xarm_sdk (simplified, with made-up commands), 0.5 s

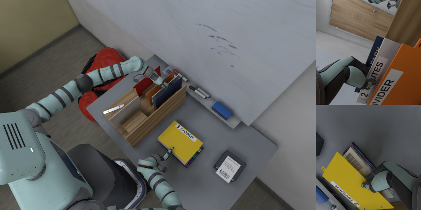R 482 -195 823, 100 4 -8, -8 -4 -100, 0, tips 13 35 104, 18 43 106, 5 43 105. L 683 55 962, 40 -32 -86, 0 94 -34, 4, tips 13 -30 105, 17 -47 105, 3 -47 106. Base. Camera 308 -381 1872, 26 37 -89, 73 -68 -8
right.set_servo_cartesian([481.9, -195.1, 823.0, -94.5, -2.3, -87.3])
right.set_gripper_position(0)
right.move_thumb(13.1, 34.6, 104.3)
right.move_index(17.6, 42.6, 105.6)
right.move_middle(4.9, 43.5, 105.0)
left.set_servo_cartesian([683.2, 54.8, 961.7, -158.2, 22.2, -171.7])
left.set_gripper_position(42)
left.move_thumb(12.9, -30.2, 104.7)
left.move_index(17.4, -46.9, 105.5)
left.move_middle(3.3, -46.5, 106.2)
base.move(0.0, 0.0, 0.0)

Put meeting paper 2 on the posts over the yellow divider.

right.set_servo_cartesian([482.9, -195.7, 819.7, -94.5, -2.3, -87.4])
right.move_thumb(18.5, 66.2, 86.4)
right.move_index(15.4, 20.2, 93.4)
right.move_middle(4.1, 33.4, 99.2)
left.set_servo_cartesian([683.1, 54.5, 966.8, -160.4, 22.6, -172.5])
left.set_gripper_position(0)
left.move_thumb(14.6, -49.4, 96.9)
left.move_index(16.6, -34.4, 100.2)
left.move_middle(4.2, -39.4, 102.7)
